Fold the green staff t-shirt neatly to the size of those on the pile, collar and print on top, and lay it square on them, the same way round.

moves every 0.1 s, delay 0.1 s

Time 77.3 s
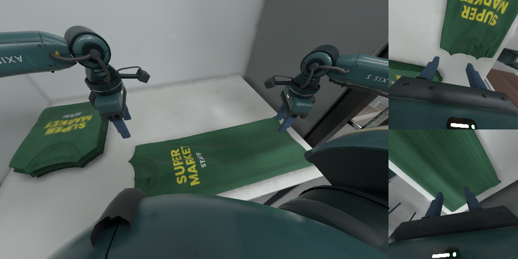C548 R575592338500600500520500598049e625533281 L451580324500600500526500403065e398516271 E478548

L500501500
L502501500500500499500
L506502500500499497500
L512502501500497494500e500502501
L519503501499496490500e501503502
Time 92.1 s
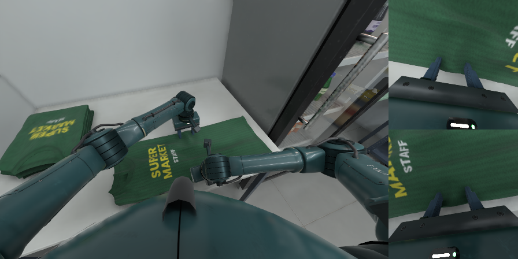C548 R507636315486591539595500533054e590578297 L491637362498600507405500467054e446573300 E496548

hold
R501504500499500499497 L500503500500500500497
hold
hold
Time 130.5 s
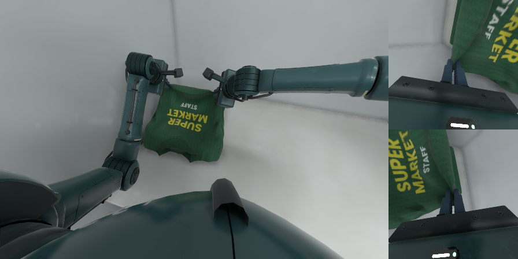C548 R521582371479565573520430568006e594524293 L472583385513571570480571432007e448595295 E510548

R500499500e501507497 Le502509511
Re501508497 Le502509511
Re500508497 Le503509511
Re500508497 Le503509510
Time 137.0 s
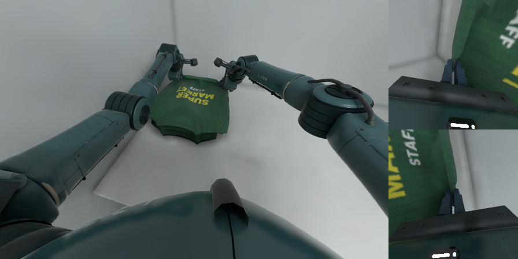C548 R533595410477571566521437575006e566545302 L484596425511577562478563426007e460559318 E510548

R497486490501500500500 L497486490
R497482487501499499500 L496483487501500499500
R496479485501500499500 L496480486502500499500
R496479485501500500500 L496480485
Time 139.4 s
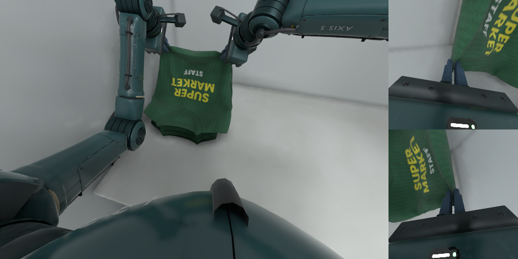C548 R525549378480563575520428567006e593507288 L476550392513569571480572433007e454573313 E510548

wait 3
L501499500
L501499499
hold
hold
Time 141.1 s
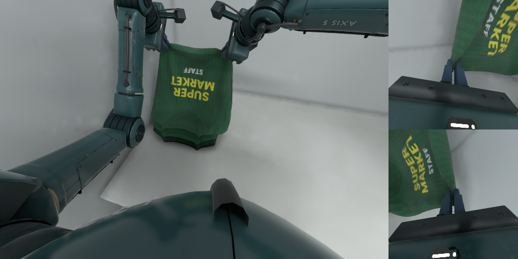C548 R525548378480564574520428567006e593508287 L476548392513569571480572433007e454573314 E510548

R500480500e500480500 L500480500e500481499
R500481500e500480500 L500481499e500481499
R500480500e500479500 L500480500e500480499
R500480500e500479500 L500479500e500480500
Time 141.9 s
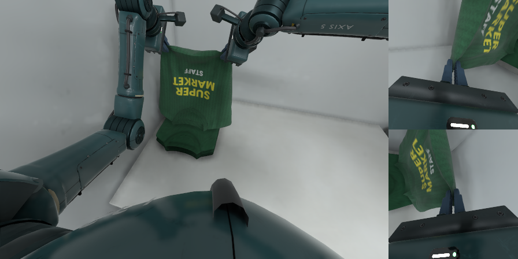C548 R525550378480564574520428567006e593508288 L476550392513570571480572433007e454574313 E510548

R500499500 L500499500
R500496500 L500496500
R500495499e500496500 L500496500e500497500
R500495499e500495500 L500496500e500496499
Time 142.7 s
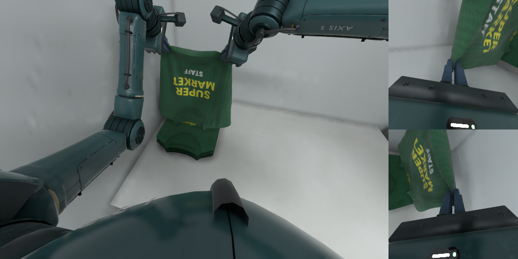C548 R525549378480564574520428567006e593508288 L476550392513570571480572433007e454573313 E510548

R500495500e500495500 L500495499e500496500
R500496500e500495500 L500495500e500496500
R500496500e500496500 L500496500e500496500
R500496500e500497500 L500496500e500497500
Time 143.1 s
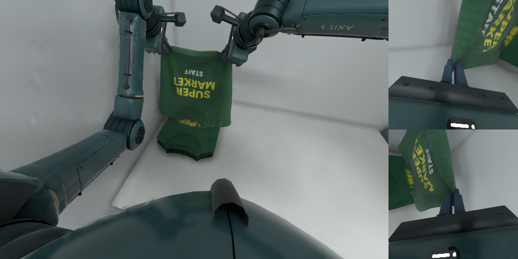C548 R525549378480563575520428567006e593508288 L476550392513570571480572433007e454573313 E510548

R500497500e500497500 L500497500e500498500
R500498500 Le500498500
L500499500
R500499499 L500499500
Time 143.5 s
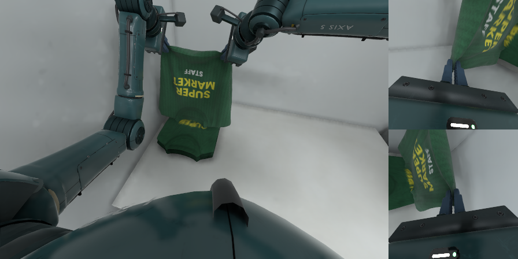C548 R525549378480563575520428567006e592507288 L476550392513570571480572433007e454573313 E510548

hold
R500499500
hold
hold
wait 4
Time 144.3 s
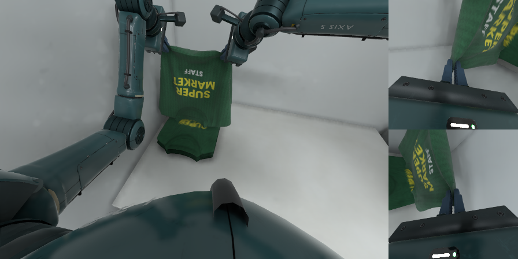C548 R525549378480564574520428567006e592507288 L476550392513570571480572433007e454573313 E510548

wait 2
B500499499
B499496497
B497492494
B495487490
B493482487
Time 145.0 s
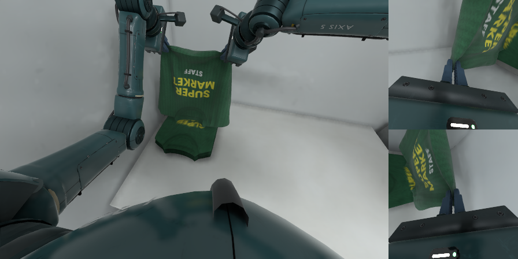C548 R525549378480564574520428567006e592507288 L476550392514570571480572433007e453573313 E510548

B492478483
B491475481
B489472478
B488469476
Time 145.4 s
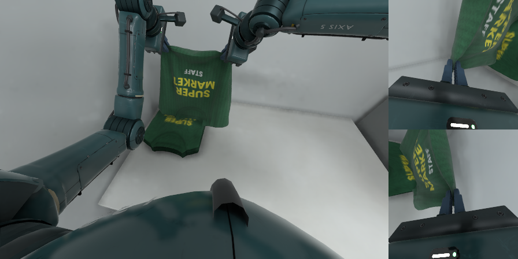C548 R525549378480564574520428567006e591507289 L476550392513570571480572433007e452573313 E510548

B487466474
B486464473
B486464472
B485463471
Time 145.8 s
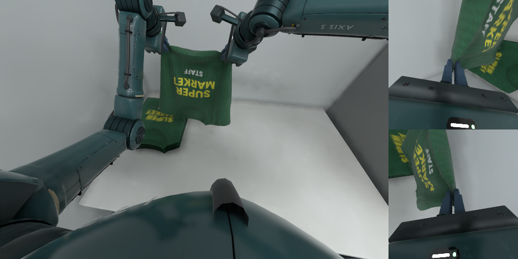C548 R525549378480564574520428567006e590507290 L476550392513570571480572433007e451573314 E510548

B485463471
B485462471
B487464473
B487466474
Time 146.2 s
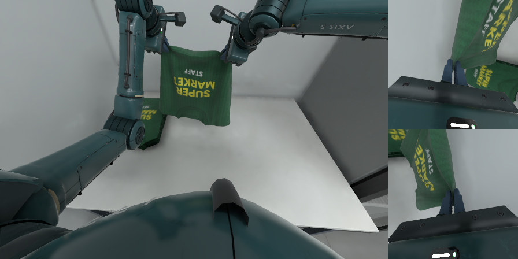C548 R525549378479563575520428567006e590507290 L476550392513570571480572433007e451573314 E510548

B488469475
B489471477
B490474480
B491477483
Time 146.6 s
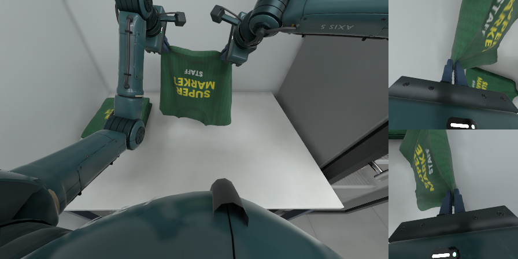C548 R525549378479563575520428567006e590507289 L476550392513570571480572433007e452573314 E510548

B493481486
B495486489
B497490492
B498495496
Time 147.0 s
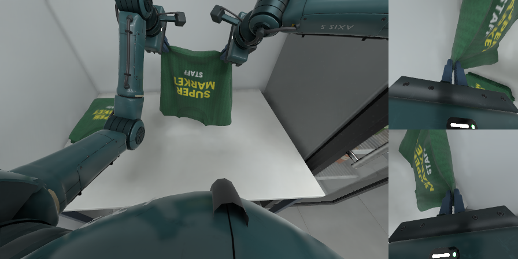C548 R525549378479563574520428567006e592507288 L476550392513570571480572433007e453573313 E510548

hold
hold
hold
hold
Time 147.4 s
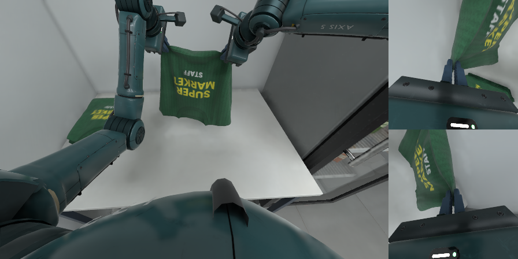C548 R525549378480564574520428567006e593507288 L476550392513570571480572433007e454573313 E510548

hold
hold
hold
hold
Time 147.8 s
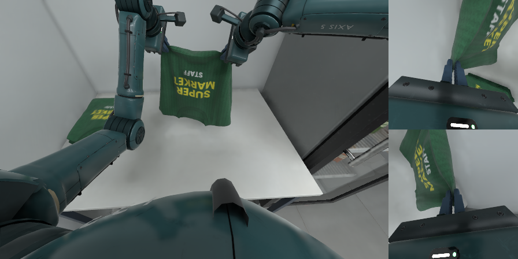C548 R525549378480564574520428567006e592507288 L476550392513570571480572433007e454573313 E510548

Le483497503
Le468493506
L499500500e463491506
Le464488505
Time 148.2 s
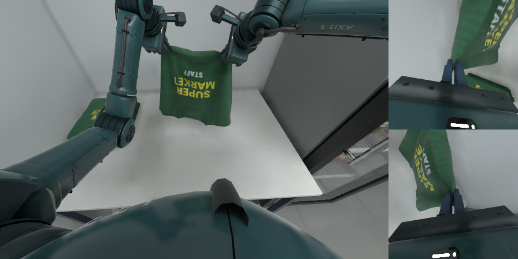C548 R525549378480564574520428567006e593507288 L476550392513569571480572433007e447572314 E510548

L501500499e465485504
Le466482503
Le467480502
L500500500e469477501
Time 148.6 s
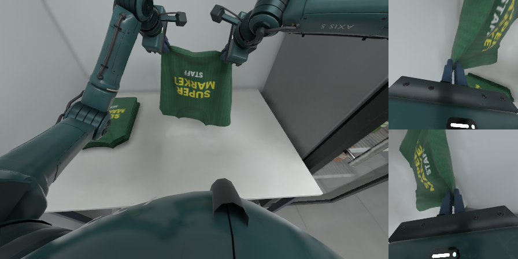C548 R525549378480564574520428567006e592507288 L476550392513569571480572433007e432565316 E510548

L500501500e476480500
Le486489499
hold
hold
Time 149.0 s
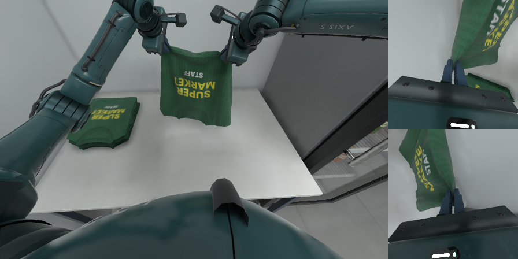C548 R525549378480564574520428567006e593507288 L476550392513569571481572433007e422558316 E510548

hold
E492501
E475505
E460508
E459508
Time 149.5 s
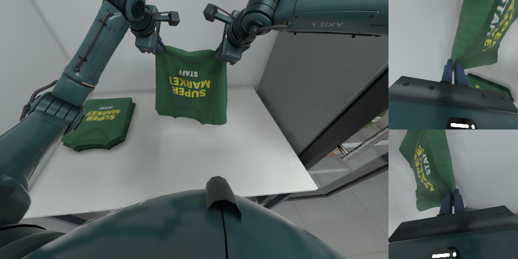C549 R517549379476564573516428568006e589507293 L467550391509569572484572432007e418558312 E507549

hold
hold
hold
hold
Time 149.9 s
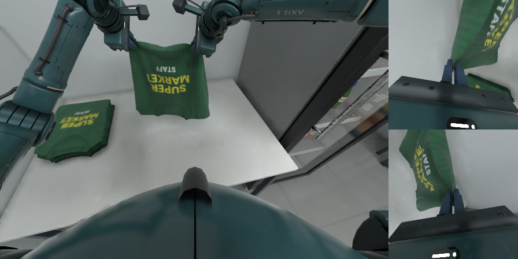C550 R499549380467564570508428569006e581507303 L448550386501569572492572431007e409557302 E500550

hold
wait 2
R501500496500502500500 L501500499499502500500
R502500492500503500500 L503500498499504500500
R504500487499505501500 L505500496499505500500
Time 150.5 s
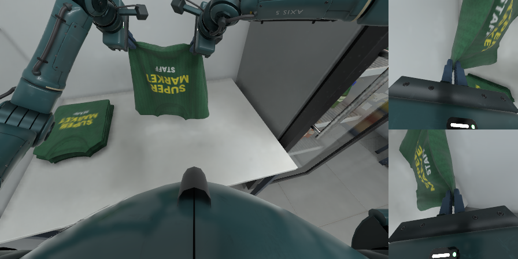C550 R499549379468564570509428569006e581506303 L448550386502570571491571430007e408557302 E500550

R505501482498507501500 L507500495499507501500
R505501479498509501500 L510501495498509501500
R506501477498510501500 L511502494498510501500
R506502476498510501500 L512502494498510501500
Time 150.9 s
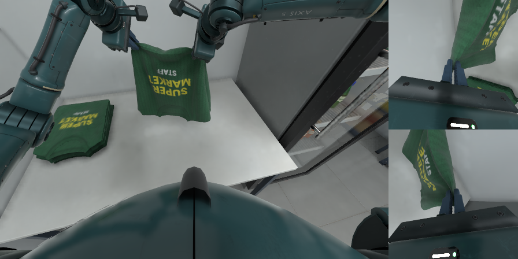C550 R501549371475565572517430569006e583504301 L452550384509572569483570430007e408558302 E500550

R507502476498510501500 L512502494498510501500
R506502476498510501500 L513501493498510501500
R506502477498510501500e496490495 L513502493498510501500
R505502477498510500500 L513502493498510501500
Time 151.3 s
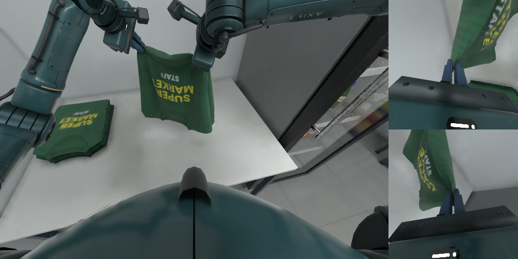C550 R503550361484567573529433568006e583501300 L457551381518574565471567432007e409558302 E500550

R506503478498511500500 L513502494498510501500
R506503479497510501500 L513502494498510501500
R505503479497510501500 L514503493497510501500
R505502479498510501500 L515503493497511501500
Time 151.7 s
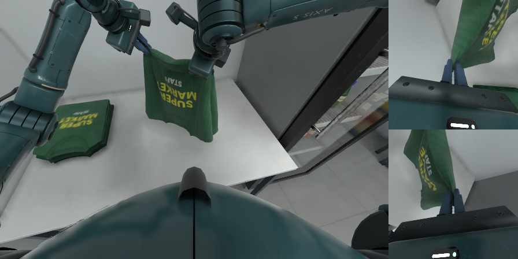C550 R506551352495569572540435565006e581497298 L463552378527576559460565435007e410558302 E500550

R505502480498510501500 L514502493498510500500
R506503481498510501500 L514502493498510500500
R505503481498510501500 L514503493498510501500
R505503481498510501500 L515503494498510502500
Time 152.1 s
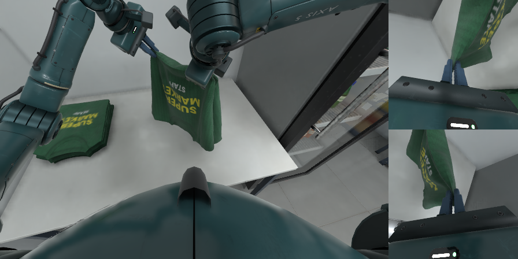C550 R508552343504571570550438560006e579495297 L469553375535578552450562439007e412558303 E500550

R505503482498510502500 L515503493499509502500
R505503482498509502500 L515503493499509502500
R504503483498509502500e493494498 L515503493498509503500
R504504483499509502500 L516503493498509503500
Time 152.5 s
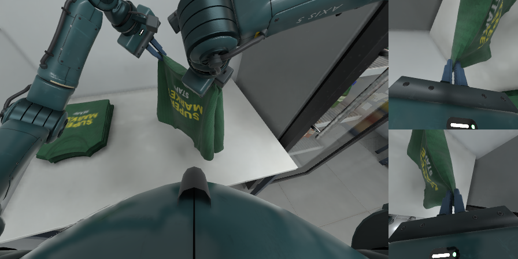C550 R510553335512574567560441554006e577493297 L475554372539580545440559446007e414558304 E500550

R504504483499510502500 L517504493499509502500
R504504484498509503500 L517504494499509502500
R504504484498509503500 L517504493498510503500
R505504485498509502500 L517504493498509503500
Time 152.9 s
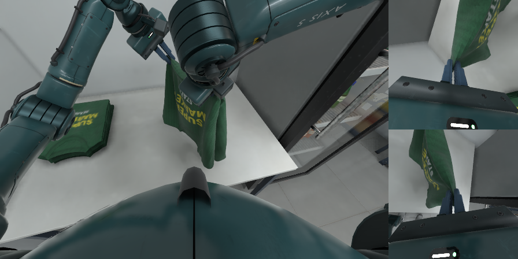C550 R512555328518576563569445547006e574492297 L483556369542583538431556453007e418557306 E500550

R504504485499509502500 L518504493499509502500
R504505485499510503500 L518504493499509502500
R504505485498510503500 L518504494498509503500
R504505486498509502500 L519505493498509503500
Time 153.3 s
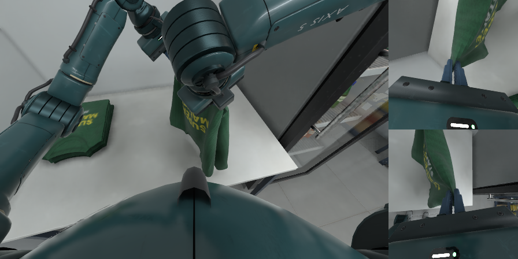C550 R514557321524578559577449537006e572491297 L490558366543585530423552462007e423556308 E500550

R503504487498509502500 L519505493499509502500
R503504488499508502500 L517504494499508502500e509495503
R503504490499507502500 L515503495499507502500
R502503493499506501500 L512502496499506501500
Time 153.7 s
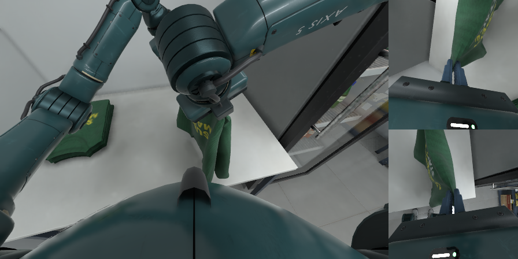C550 R515559316528580554583452529006e571491297 L498560364543587522417548471007e428555309 E500550

R501502495499504501500 L508502497499504501500
L503501499
hold
hold
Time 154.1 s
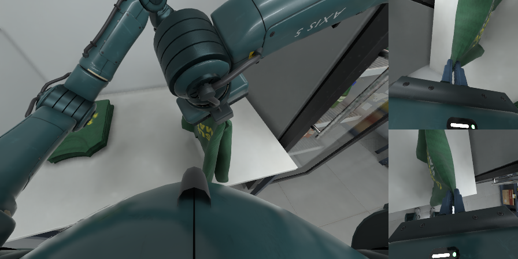C550 R516560314529581551585453525006e570491298 L501561363543588519415547475007e431554310 E500550

R500500500 L500500500
hold
hold
hold
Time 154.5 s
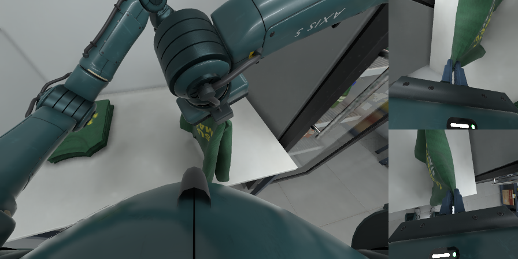C550 R516560314529581551585453525006e570492298 L501561363543588519415547475007e431554310 E500550

hold
hold
hold
R499500501 L499500500
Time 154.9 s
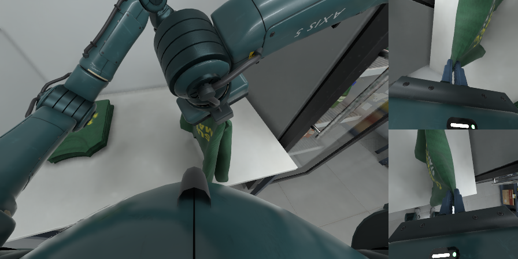C550 R516560314529581551585453525006e570492298 L501561363543588519415547475007e431554310 E500550

R493501504500501500500 L495500504500501500500
R488501508500501501500 L490501509500501501500
R487502510500501501500 L489502511500501501500
R489503509500501501500 L491503510500501501500
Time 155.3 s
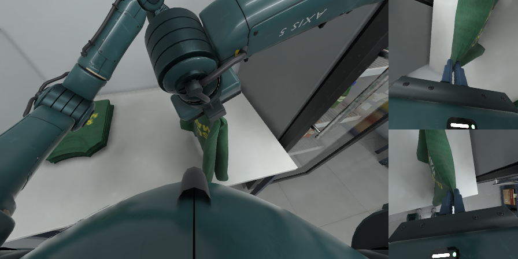C550 R512561317529581551585454524006e568492298 L498561365543588519415546475007e430553310 E500550

R492504508500501501500 L494504509500501501500
R494504507500501502500 L496504507500502501500
R496505505500501502500 L498505505500502501500
R498506503500501501500 L500505504500501502500
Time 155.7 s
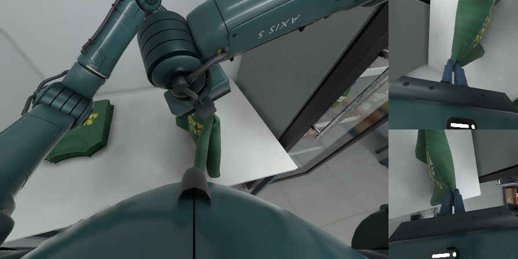C550 R509562320529582550587456523006e565494300 L496563369542589518414545477007e430552310 E500550

R502507502499501501500 L503507503
R507508501499501502500 L508508502500501501500
R512510502500501502500 L513511502499501502500
R514511502 L516511503
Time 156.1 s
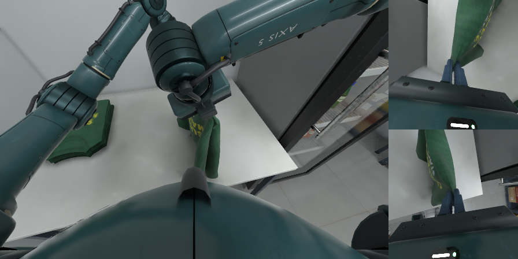C550 R511566321528583549588457522006e566496301 L498566370540590517412543478007e432552311 E500550

R512512502500501501500 L514511503500501501500
R508511501499501502500e508503500 L510511501500501501500
R501510500 L501510500500500502500
R494509499500500501500 L494509499500500502500
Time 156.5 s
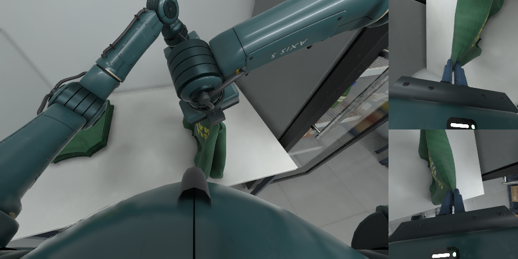C550 R515571322526584548589460522006e570498302 L503571371538591516411541479007e437553311 E500550

R488508498500500502500 L488509498
R485508497 L485509497500500501500
R487508497500500502500 L486508497499500502500
R490508498 L491508498
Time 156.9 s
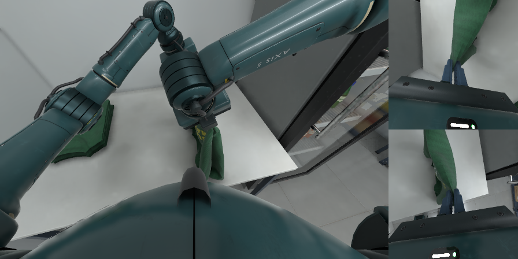C550 R510575321525584548590461522006e567500303 L498575370536592516410539479007e434556310 E500550

R499508500499500502500 L499508500499500502500
R506509501 L506509501
R512509502500500502500 L512508502500500502500
R515508503 L514509503
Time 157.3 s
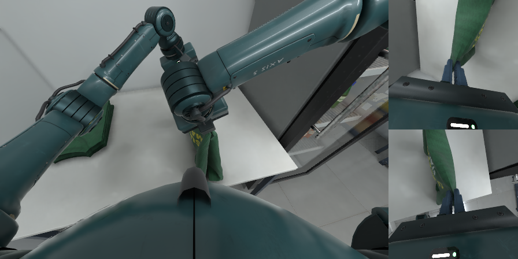C550 R510578321523585547590464522006e566502304 L498579370534593514410537478007e433557310 E500550

R514508502500500502500 L513508503500500502500
R509509501 L509509501
R501509500499501502500 L502508500500500502500
R494508499 L494509499
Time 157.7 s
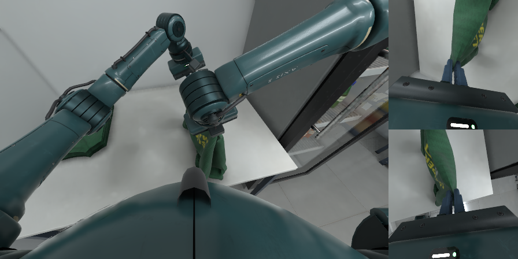C550 R515582322521586547591466522006e572504305 L503583371532594514409534478007e438557310 E500550

R488508498499500502500 L488509498499500502500
R485509498499500502500 L485509497499500502500
R487509498500500502500 L487508498500500502500
R490509498500500503500 L490509498500500503500
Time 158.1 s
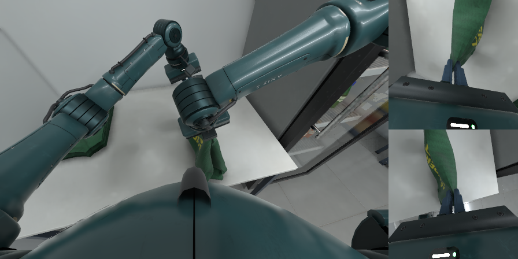C550 R510586321518587546592469522006e569507306 L498586370529595514408531478007e436559309 E500550

R495509499 L496510499499500503500
R501510500499500503500 L501510500499500502500
R504511500499500503500 L504511501499501502500
R507511501500500502500 L507511501499501503500
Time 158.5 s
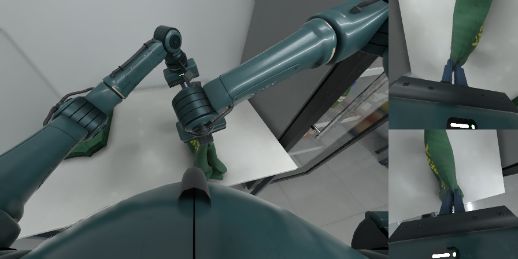C550 R509590321515588545594473522006e567510308 L497591369526596513407528478007e435560309 E500550

R510512502500500502500e509502499 L510511502
R512511502499500502500e514504499 L511511502500499502500
R508507501e510505500 L508507501
R503502500500500501500e505502500 L503502501
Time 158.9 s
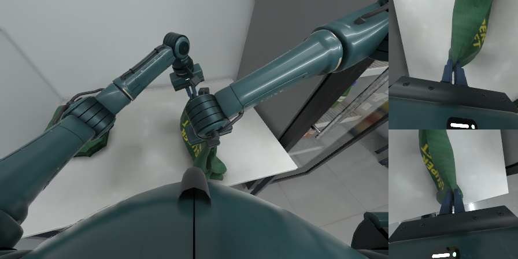C550 R513595321512589545594476522006e572512308 L501596370522597512406524477007e439561309 E500550

R500500500e500499499
hold
hold
hold
hold
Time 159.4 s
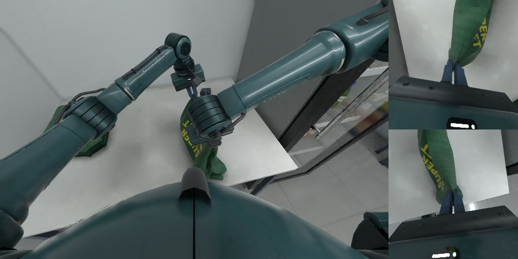C550 R513595321512589545594476522006e573512308 L501595370522597512406524477007e440560309 E500550

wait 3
R500495500 L500495500
R499489500500500501500 L499489499500500501500
R498482499500500502500 L498482499500501502500
R496477499499500502500 L497477499499501503500e500484503
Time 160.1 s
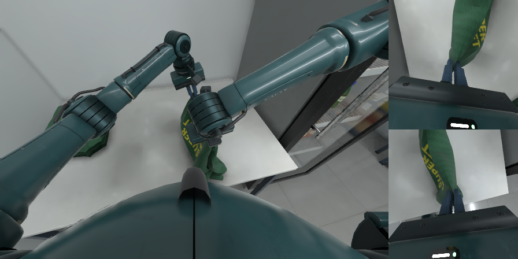C550 R513593321511589545595476522006e574511307 L501593370522597512406524477007e440559310 E500550

R494473499499500503500 L494473499499500503500e499480505
R491470499499500503500 L491471498499500503500
R489472497499500503500 L489472498499500503500
R487473498499500503500 L487472498499500503500
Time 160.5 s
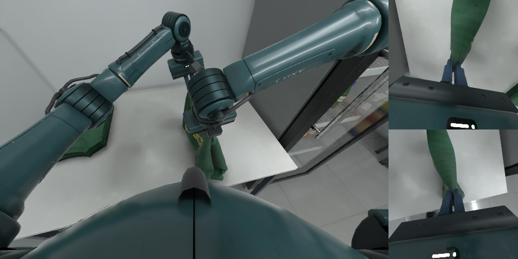C550 R510582321508590544595481523006e576506304 L498583370518598511405520478007e440552311 E500550

R486477498499500503500 L486476497499500503500
R484479497500500503500 L485479497499500503500
R483483496500500503500 L483483497499500504500
R481485496499500503500 L480485496499500504500e486489499
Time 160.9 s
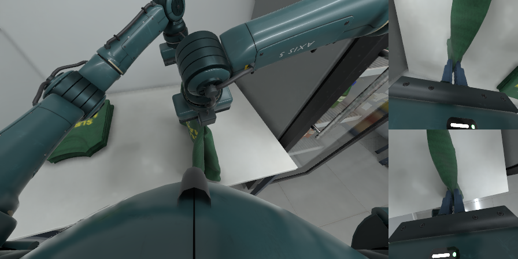C550 R504571320504590543596485523006e574502303 L493572369513599510404515477007e438547312 E500550

R476485496499500504500 L476485495499500503500e478483499
R471486495499500504500 L472486495499500503500e473481497
R467487494499500503500e474492500 L467487494499500503500e470481495
R464488494500500503500e483494501 L464488493499500503500e468481493
